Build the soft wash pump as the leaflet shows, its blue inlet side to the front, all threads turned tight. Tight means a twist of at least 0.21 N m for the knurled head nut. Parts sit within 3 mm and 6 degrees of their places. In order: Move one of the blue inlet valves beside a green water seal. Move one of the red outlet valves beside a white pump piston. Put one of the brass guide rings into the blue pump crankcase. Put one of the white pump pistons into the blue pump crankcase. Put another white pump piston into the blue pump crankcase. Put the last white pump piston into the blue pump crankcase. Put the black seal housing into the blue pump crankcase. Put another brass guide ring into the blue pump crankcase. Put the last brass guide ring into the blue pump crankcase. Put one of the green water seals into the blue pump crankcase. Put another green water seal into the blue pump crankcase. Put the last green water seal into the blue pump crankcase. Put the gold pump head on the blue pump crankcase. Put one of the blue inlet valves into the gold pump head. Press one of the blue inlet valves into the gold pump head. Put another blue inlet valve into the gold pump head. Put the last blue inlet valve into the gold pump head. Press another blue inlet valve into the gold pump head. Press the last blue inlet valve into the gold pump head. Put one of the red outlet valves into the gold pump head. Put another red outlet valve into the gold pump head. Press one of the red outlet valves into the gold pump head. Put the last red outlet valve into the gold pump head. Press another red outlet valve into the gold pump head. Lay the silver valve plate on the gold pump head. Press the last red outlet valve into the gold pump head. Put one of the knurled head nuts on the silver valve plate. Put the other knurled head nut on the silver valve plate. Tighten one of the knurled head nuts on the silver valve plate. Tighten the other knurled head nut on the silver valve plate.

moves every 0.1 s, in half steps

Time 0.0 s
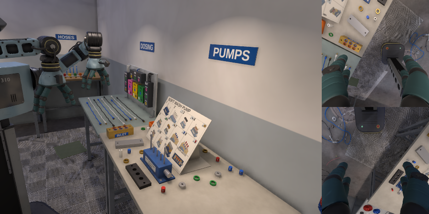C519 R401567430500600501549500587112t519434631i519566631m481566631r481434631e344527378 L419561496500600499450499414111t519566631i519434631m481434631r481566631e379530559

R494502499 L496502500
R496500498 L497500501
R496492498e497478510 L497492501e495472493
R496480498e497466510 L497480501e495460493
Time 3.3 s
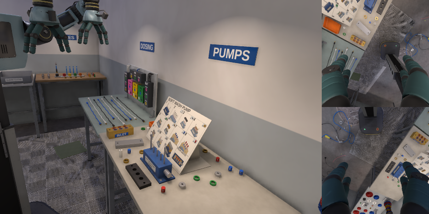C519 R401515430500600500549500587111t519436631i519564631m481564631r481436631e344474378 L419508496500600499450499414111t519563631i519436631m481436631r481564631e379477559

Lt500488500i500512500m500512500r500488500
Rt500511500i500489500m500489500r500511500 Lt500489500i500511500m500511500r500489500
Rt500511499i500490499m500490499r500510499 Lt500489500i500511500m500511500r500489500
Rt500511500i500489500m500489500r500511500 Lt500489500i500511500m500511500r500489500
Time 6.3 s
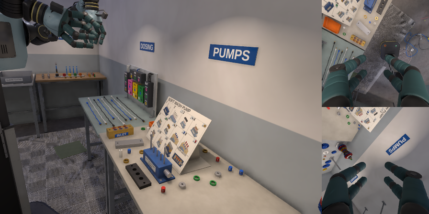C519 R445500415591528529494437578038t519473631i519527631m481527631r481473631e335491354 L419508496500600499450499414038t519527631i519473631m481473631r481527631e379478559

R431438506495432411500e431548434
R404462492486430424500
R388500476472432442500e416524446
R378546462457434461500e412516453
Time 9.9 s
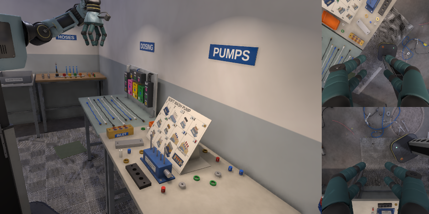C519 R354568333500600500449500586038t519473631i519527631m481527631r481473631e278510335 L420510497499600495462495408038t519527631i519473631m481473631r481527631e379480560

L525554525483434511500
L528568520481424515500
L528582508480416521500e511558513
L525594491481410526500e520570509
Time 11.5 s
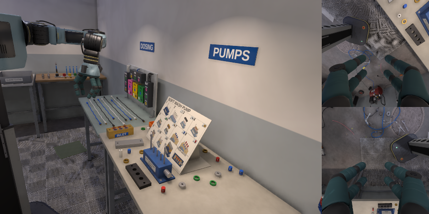C519 R354568333499600500449500586038t519473631i519527631m481527631r481473631e277510335 L421563456487598487597510477038t519527631i519473631m481473631r481527631e408511539

L495536475527460483500e529444438
L500530487521466482500e519448451
L503522495516472483500e512456465
L504514500511480488500e507466474
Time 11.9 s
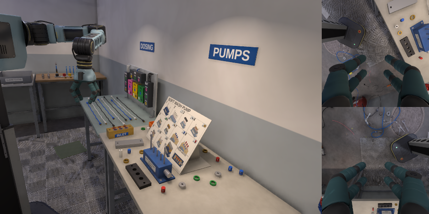C519 R354568333500600500449500586038t519473631i519527631m481527631r481473631e277510335 L421568453498600498600502497038t519527631i519473631m481473631r481527631e412504530

L504510502
hold
hold
L499502502
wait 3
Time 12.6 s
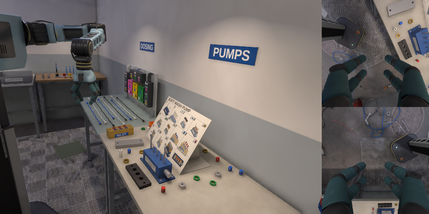C519 R354568333500600500449500586038t519473631i519527631m481527631r481473631e277510335 L422568453499600500600501500038t519527631i519473631m481473631r481527631e413503528

hold
L502502501
hold
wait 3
B503500503
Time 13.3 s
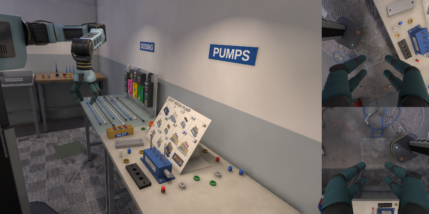C519 R354568333500600500449500586038t519473631i519527631m481527631r481473631e277510335 L422568453499600500600501500038t519527631i519473631m481473631r481527631e413503528

B507499509
B513499515
B519498521
L504506500 B524498527
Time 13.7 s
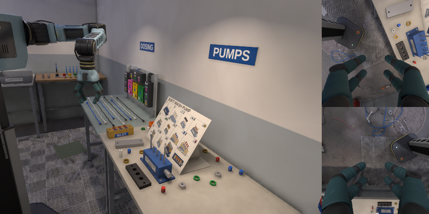C519 R363568333500600500446500584038t519473631i519527631m481527631r481473631e287510331 L426568456500600500600500504038t519527631i519473631m481473631r481527631e414503529

B529498534
B533498539
B537497543
B541497548
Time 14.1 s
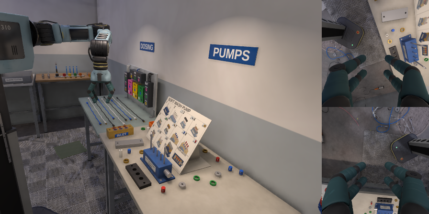C519 R389568333500600500437500577038t519473631i519527631m481527631r481473631e314510323 L438568462499600500599501516038t519527631i519473631m481473631r481527631e418503534

B545498553
B549498556
B551497559
B553497562
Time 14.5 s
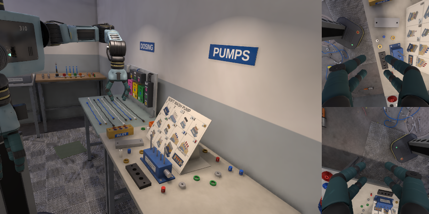C519 R428568338500600500425500566038t519473631i519527631m481527631r481473631e355510316 L454568474500600500595501532038t519527631i519473631m481473631r481527631e422503542

B555498564
B557498565
B557497566
B557497566
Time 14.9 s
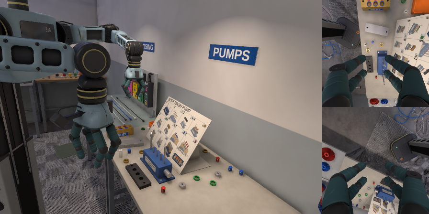C519 R471568353500600500413500550038t519473631i519527631m481527631r481473631e404510316 L471568491500600500587501550038t519527631i519473631m481473631r481527631e425503551

B557498566
B556498565
B555498564
B553497562
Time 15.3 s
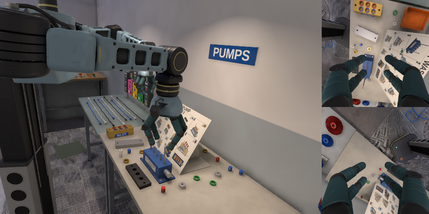C519 R511568376499600500405500531038t519473631i519527631m481527631r481473631e452510327 L483568511500600500575501566038t519527631i519473631m481473631r481527631e426503561

B550497559
B547497555
B544498551
B541498547
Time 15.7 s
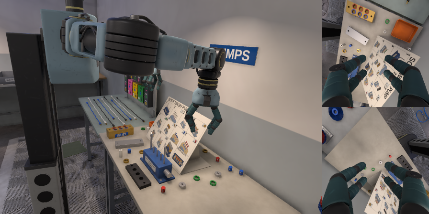C519 R541568401500600500401500515038t519473631i519527631m481527631r481473631e491510343 L490568530500600499563501578038t519527631i519473631m481473631r481527631e426503570

B537498543
B532498538
B527498532
B522498526
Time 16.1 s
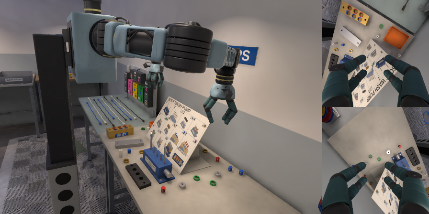C519 R558568422500600499400500503038t519473631i519527631m481527631r481473631e516510358 L493569544500600499553501585038t519527631i519473631m481473631r481527631e425503576

B517498520
B512499514
B507499507
hold
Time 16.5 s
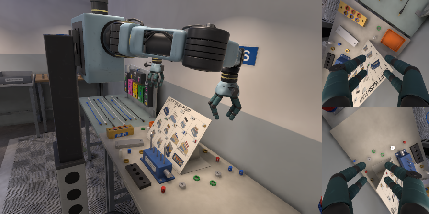C519 R564568430500600500400500499038t519473631i519527631m481527631r481473631e525510365 L494568549500600499549501587038t519527631i519473631m481473631r481527631e424503578

hold
hold
hold
hold
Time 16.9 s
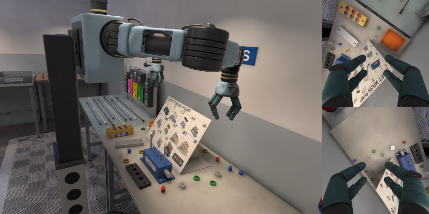C519 R564568430500600500400500499038t519473631i519527631m481527631r481473631e525510365 L494568549500600499549501587038t519527631i519473631m481473631r481527631e424503578

hold
R497502501 L498502499 B502500500
B510500499
B522500499
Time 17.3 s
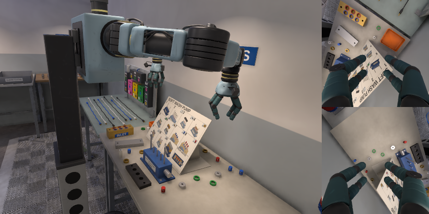C519 R565568430500600500400500499038t519473631i519527631m481527631r481473631e526510365 L495568549500600500549500587038t519527631i519473631m481473631r481527631e426503579

R504504502 B534500498
B541499498
L510508507 B545499498
B545499498
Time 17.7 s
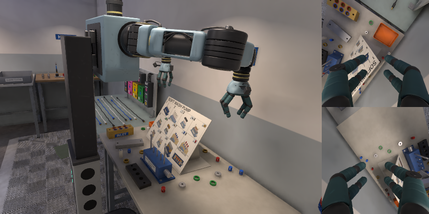C519 R580568438500600500400500499038t519473631i519527631m481527631r481473631e540510373 L511569558500600499550501587038t519527631i519473631m481473631r481527631e441503587

B540500498
B532500498
B521500499
B509500499
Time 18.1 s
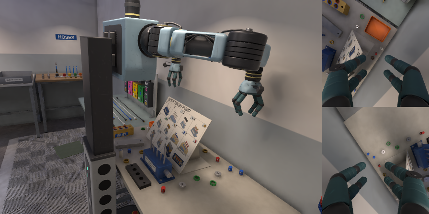C519 R593568445500600500400500500038t519473631i519527631m481527631r481473631e552510379 L524569564500600499550501586038t519527631i519473631m481473631r481527631e454503594

hold
hold
hold
hold
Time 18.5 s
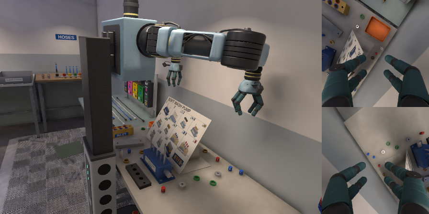C519 R591568444500600500400500500038t519473631i519527631m481527631r481473631e552510379 L523568564500600500551500586038t519527631i519473631m481473631r481527631e454503594

hold
R504526502500510500500t500505500i500495500m500495500r500505500 L499520511500486500500t500496499i500505499m500505499r500495499
R504548502503522499500 L492536519501472498500t500486496i500521494m500521494r500479494
R505574503503534499500t500501500i500498500m500498500r500502500 L488552527501460498500t500494498i500508498m500508498r500492498
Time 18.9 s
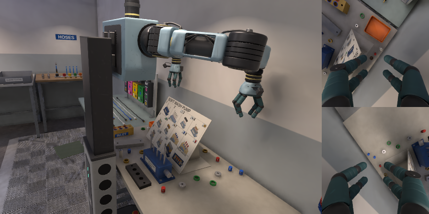C519 R593571445500600500400500505032t519476631i519524631m481524631r481476631e552511380 L524571565500600499545501589028t519523630i519478630m481478630r481522630e454504595

R511592506503542499500t500507498i500488497m500488497r500512497 L489560533503456499500t500484495i500523491m500523491r500477491
R514604508504548497500t500501500i500499500m500499500r500501500 L496568534502454501500t500504503i500493503m500493503r500507503
R516612508504550497500t500507498i500491497m500491497r500509497 L498572533500452500500t500505502
R519620508504550497500t500498501i500503501m500503501r500497501 L499578531500450500500t500509503
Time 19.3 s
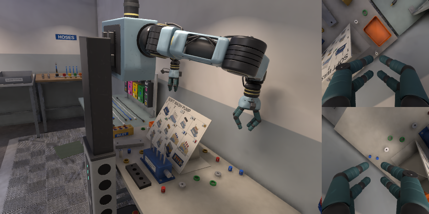C519 R595587446500600501405500530023t519480630i519519630m481519630r481481630e555515383 L523581571500600500521500598017t519518630i519485629m481485629r481515629e453508595

R517628507504548497500i500503501m500503501r500497501 L498582529500450500500i500493502m500493502r500507502
R516632508505548496500 L499590522501452498500
R516636508505546496500e518534539 L500596516501452498500e516520495
R518638509505544496500 L501604512501454498500e522524493
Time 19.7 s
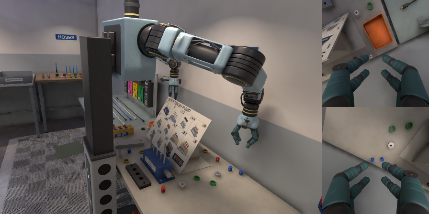C519 R598608447501600503416500554027t519478631i519521631m481521631r481479631e558522390 L523595575500600500493500600027t519522631i519479631m481479631r481521631e455513594

R519636508505540496500 L501610507501454498500e525530491
R518628509503532495500 L501620503500452500500e527540487
R514614508502526496500 L503626499500452500500e532546483
R511594506502520496500 L512626490500452500500e543552475
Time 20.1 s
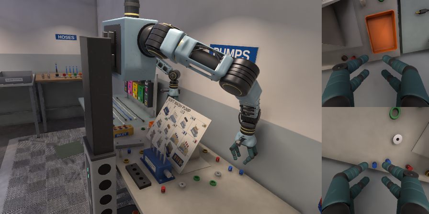C519 R601629449504600504428500570027t519478631i519521631m481522631r481479631e560531400 L523614576499600499466500594027t519522631i519478631m481478631r481522631e461521592

R509572505502514496500 L517618484501456498500e547548471
R505546503 L517584484501470498500e535532478
L510548490501484498500
hold
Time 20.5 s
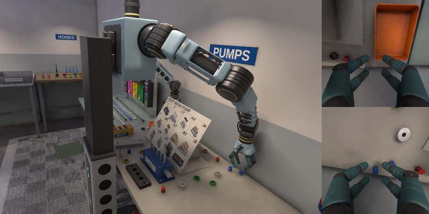C519 R602638449505600505433500574027t519478631i519522631m481522631r481479631e559537405 L526629574499600500448500586027t519522631i519478631m481478631r481522631e468530587

hold
hold
hold
hold
hold
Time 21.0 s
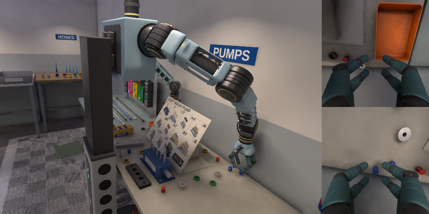C519 R602638449505600505433500574027t519478631i519522631m481522631r481479631e559537405 L526630573500600500448500585027t519522631i519478631m481478631r481522631e468530586

R502504501 L502502501
R502504501
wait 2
L510514490500496500500
L522526476500492500500
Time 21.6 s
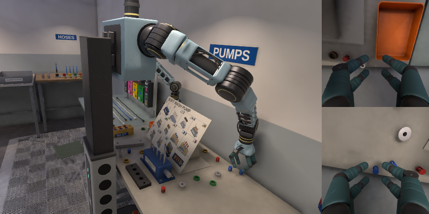C519 R602638449505600505433500574027t519478631i519522631m481522631r481479631e559537405 L527631573500600500447500585027t519522631i519478631m481478631r481522631e469530586

L531532460500490500500
L535530448500490500500
L536524437
L537518431
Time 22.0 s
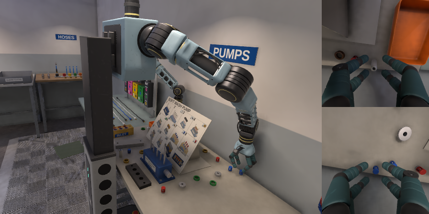C519 R602638449505600505433500574027t519478631i519522631m481522631r481479631e559537405 L533635564499600500443500582027t519522631i519478631m481478631r481522631e475535581

L536518428500498500500
L533518434
L530516444499500502500
L524514456
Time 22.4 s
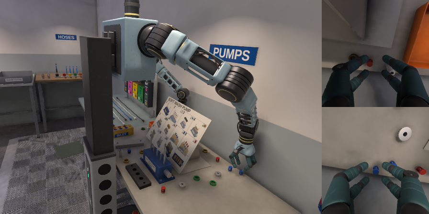C519 R602638449505600505433500574027t519478631i519522631m481522631r481479631e559537405 L538637554498600499443500582027t519522631i519478631m481478631r481522631e481538574

L515510472
hold
hold
hold
hold
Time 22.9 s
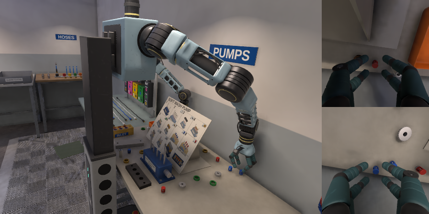C519 R602638449505600505433500574027t519478631i519522631m481522631r481479631e559537405 L539638551498600499443500582027t519522631i519478631m481478631r481522631e484539571

Le510470512
Le522454510
Le534440504
Le537434499
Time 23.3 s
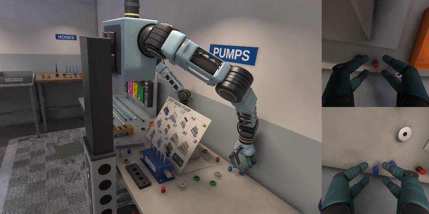C519 R602638449505600505433500574027t519478631i519522631m481522631r481479631e559537405 L539638551498600499443500582027t519522631i519478631m481478631r481522631e486536571

Le540432494
L500502504e537434490
hold
hold
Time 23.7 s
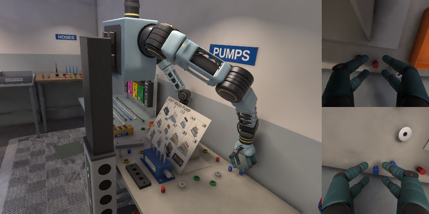C519 R602638449505600505433500574027t519478631i519522631m481522631r481479631e560537405 L539638551498600499443500582027t519522631i519478631m481478631r481522631e492529568

hold
hold
hold
R499514502500504500500 L499506502500510500500
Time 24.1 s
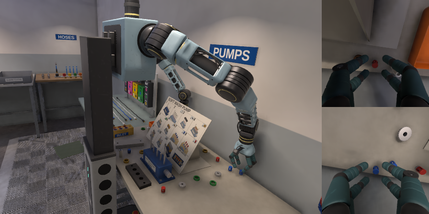C519 R602638449505600505433500574027t519478631i519522631m481522631r481479631e559537405 L539638551498600499443500582027t519522631i519478631m481478631r481522631e493529568

R498524504500508500500 L499510502500518500500e489492517
R498532504 L499516502500516500500e484502517
R499534502 L499522502e486506513
R501536503500502500500 L499528502e489508508
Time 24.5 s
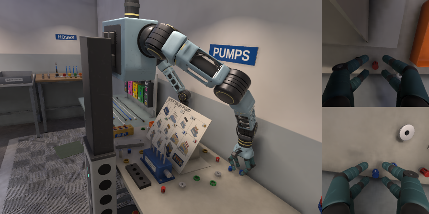C519 R602643450505600505435500576027t519478631i519522631m481522631r481479631e559540407 L539640551498600499450500586027t519522631i519478631m481478631r481522631e491532568

R499534502 L499532502e491510504
R499528502 L499534502e492512502
R502520501t500505500i500495500m500495500r500505500 L500534500e493510501
R502514501 L500528500e494506503
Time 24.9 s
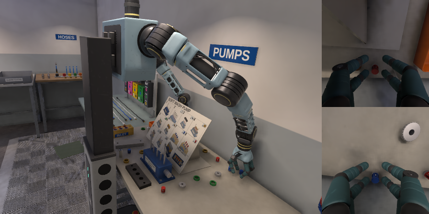C519 R602647450505600505436500577024t519480631i519520631m481520631r481480631e558543410 L539645551498600499450500586027t519522631i519478631m481478631r481522631e490538566

R502510501t500505500 L502522501t500495500i500505500m500505500r500495500e492500507
Rt500505500i500495500m500495500r500505500 L501514503
Rt500508497i500489496m500489496r500511496 L502510501t500495500i500505500m500505500r500495500
Rt500502500i500497500m500497500r500503500
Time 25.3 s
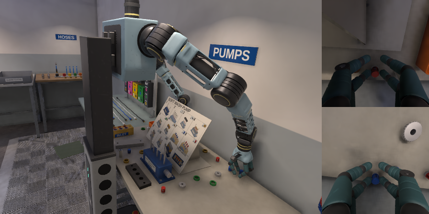C519 R602648450505600505436500577008t519488630i519512630m481515631r481485631e558543411 L539647551498600499450500586017t519517631i519483631m481483631r481517631e489540565

Rt500506497i500489495m500488495r500512495 Lt500493498i500512496m500512496r500488496
R500498500t500511495i500483492m500478490r500522490 Lt500497500i500503500m500503500r500497500
R500490500t500513494i500482490m500477488r500523488 Lt500493497i500511495m500512495r500488495
R502480501t500506497i500490495m500481491r500519491 L499498502t500489494i500518491m500522489r500478489
